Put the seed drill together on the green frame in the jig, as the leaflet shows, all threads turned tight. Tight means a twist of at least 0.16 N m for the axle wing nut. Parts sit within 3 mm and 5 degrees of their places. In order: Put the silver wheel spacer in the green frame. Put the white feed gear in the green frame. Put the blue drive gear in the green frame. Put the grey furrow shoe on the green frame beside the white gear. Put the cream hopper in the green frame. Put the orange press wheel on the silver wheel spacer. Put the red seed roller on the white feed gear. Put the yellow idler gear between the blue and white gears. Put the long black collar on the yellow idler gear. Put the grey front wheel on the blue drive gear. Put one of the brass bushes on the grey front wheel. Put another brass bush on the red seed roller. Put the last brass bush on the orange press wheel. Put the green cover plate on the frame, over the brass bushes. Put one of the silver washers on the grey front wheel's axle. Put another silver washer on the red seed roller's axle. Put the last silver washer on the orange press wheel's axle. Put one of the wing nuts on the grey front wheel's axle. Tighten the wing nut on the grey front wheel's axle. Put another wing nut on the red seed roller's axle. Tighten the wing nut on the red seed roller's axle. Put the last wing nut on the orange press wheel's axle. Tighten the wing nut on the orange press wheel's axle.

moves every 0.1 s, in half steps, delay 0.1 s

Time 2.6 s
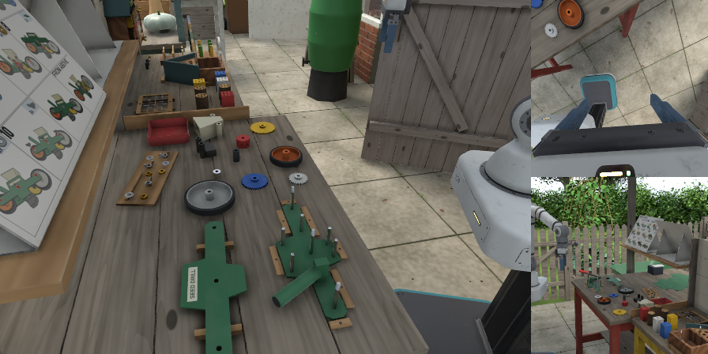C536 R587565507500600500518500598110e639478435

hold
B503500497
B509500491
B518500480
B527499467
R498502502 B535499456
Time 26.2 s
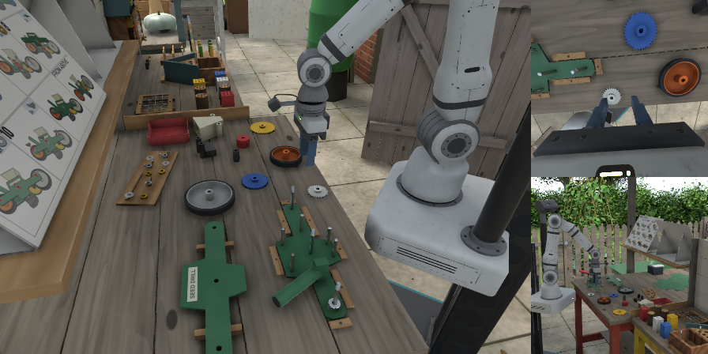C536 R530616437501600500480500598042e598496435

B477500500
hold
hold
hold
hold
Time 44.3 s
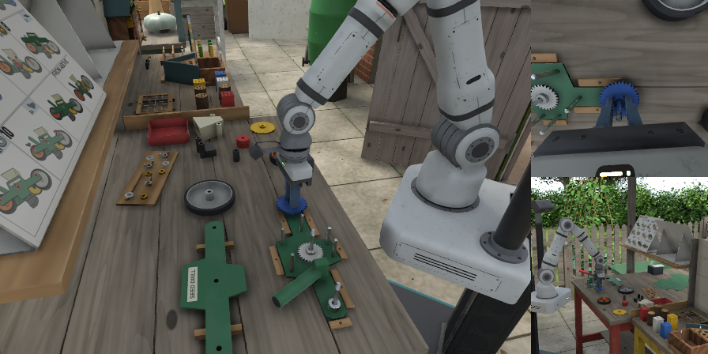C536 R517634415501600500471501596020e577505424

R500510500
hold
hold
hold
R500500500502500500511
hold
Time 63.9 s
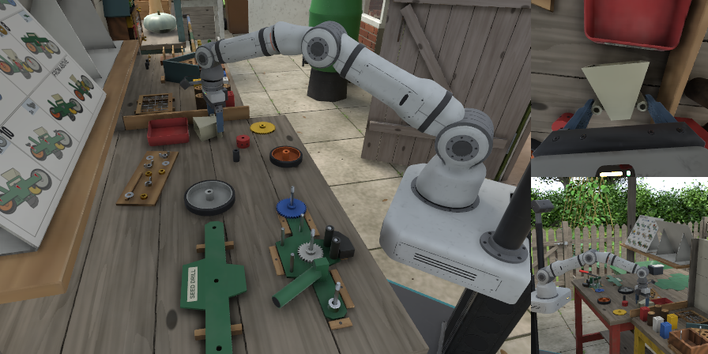C536 R460633520500600500461500592091e538554475

hold
R500482500
R500462500
R502432498
R504412489
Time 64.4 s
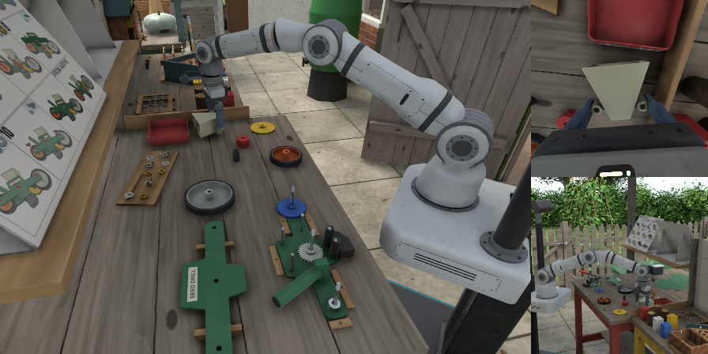C536 R460628520501600500461500592091e539553475

R513408465500502500500
R523424436
R531454412500504500500
R536480399
R537496394500504500500
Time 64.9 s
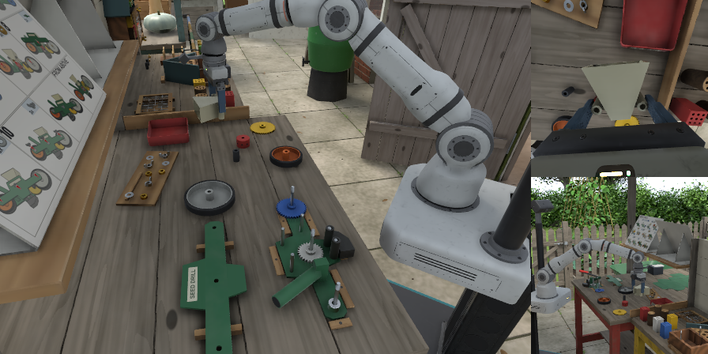C536 R465610505500600500463500593091e546536466

R537498394500504500500
R539498392498504498500
R539498392498504498500
R537500394500504500500
R537500394500504500500
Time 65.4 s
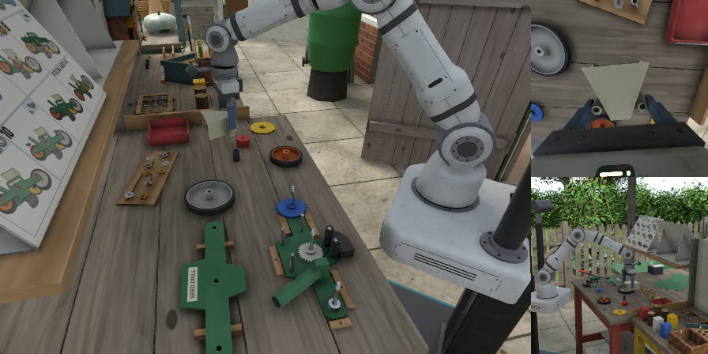C536 R475610477500600500466500594091e557519451

R539498394498504500500
R539498392498504498500
R537498392500504498500
R537500394500504500500
R537500394498504500500
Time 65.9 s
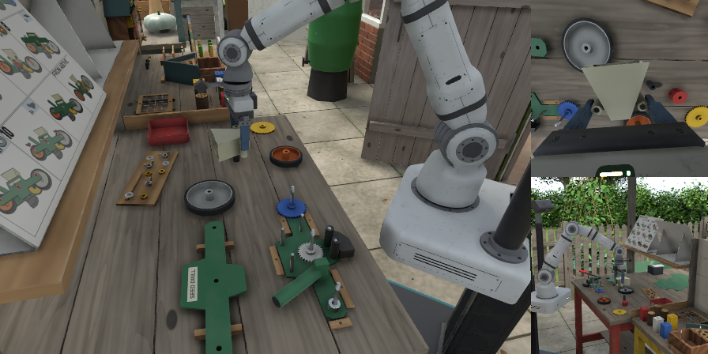C536 R486610448501600501470499595091e567510438

R539498394498504500500
R537498392500504500500
R537498392500504498500
R537498394498504498500
R537500394498504500500
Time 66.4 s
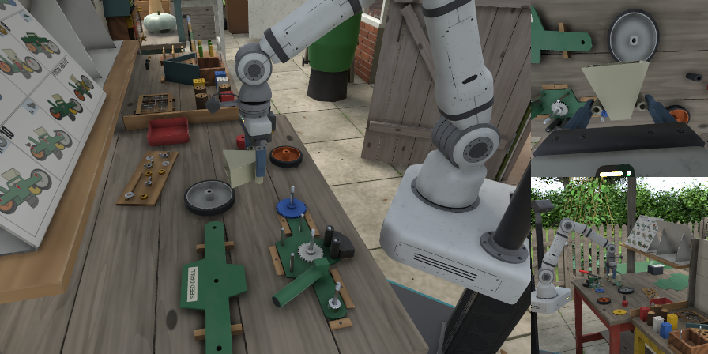C536 R496610420501600501473499596091e576505427

R539500394498504500500
R539498392500504500500
R537498394500504500500
R535500395498504498500
R533506403498504498500
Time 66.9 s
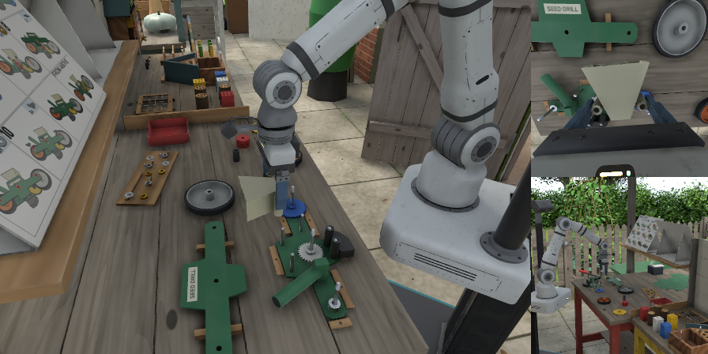C536 R507610392500600501477499597091e582503418

R530512418
R519524445500502500500
R510532471
R502528489
R502516498
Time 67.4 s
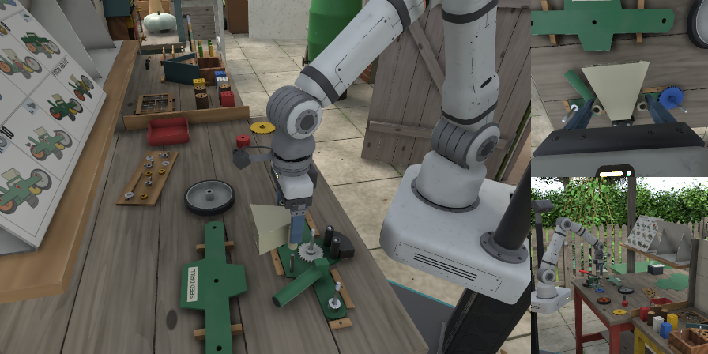C536 R512615376501600501479499598091e581504411

R502506500
hold
R500500500
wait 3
R498506500
R498512500498502500500
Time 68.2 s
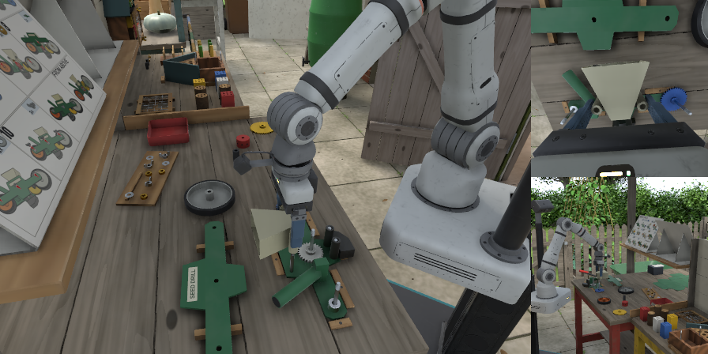C536 R512617376500600501479499598091e580505410

R500516500
R500514502
R500514500
R500512500
hold
